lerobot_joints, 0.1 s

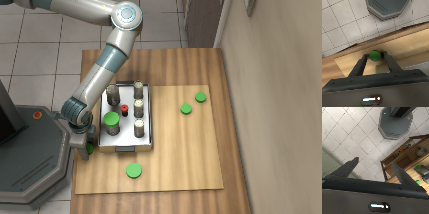R joints 110 58 -88 129 -69 98 -108, 441 -281 321, 0 0 -100, 0 100 0, 128. L joints 84 37 -105 110 -102 74 -64, 546 169 27, 1 1 -100, -64 76 0, 65. Torso joints 739. Base. Camera 1124 -74 1252, -37 39 -85, 68 73 4
{"right_j1.pos": 110.3, "right_j2.pos": 58.4, "right_j3.pos": -87.9, "right_j4.pos": 129.1, "right_j5.pos": -69.5, "right_j6.pos": 98.1, "right_j7.pos": -107.6, "right_grip.pos": 100, "left_j1.pos": 83.9, "left_j2.pos": 36.9, "left_j3.pos": -105.4, "left_j4.pos": 110.3, "left_j5.pos": -102.3, "left_j6.pos": 74.0, "left_j7.pos": -64.0, "left_grip.pos": 51, "t1.pos": 738.9, "forward.pos": 0.0, "left.pos": 0.0, "turn_left.pos": 0.0}

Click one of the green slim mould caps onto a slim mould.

{"right_j1.pos": 110.3, "right_j2.pos": 58.4, "right_j3.pos": -87.9, "right_j4.pos": 129.1, "right_j5.pos": -69.5, "right_j6.pos": 98.0, "right_j7.pos": -107.6, "right_grip.pos": 100, "left_j1.pos": 83.8, "left_j2.pos": 36.9, "left_j3.pos": -105.4, "left_j4.pos": 110.3, "left_j5.pos": -102.4, "left_j6.pos": 74.0, "left_j7.pos": -63.9, "left_grip.pos": 51, "t1.pos": 739.0, "forward.pos": 0.1, "left.pos": 0.0, "turn_left.pos": 0.0}
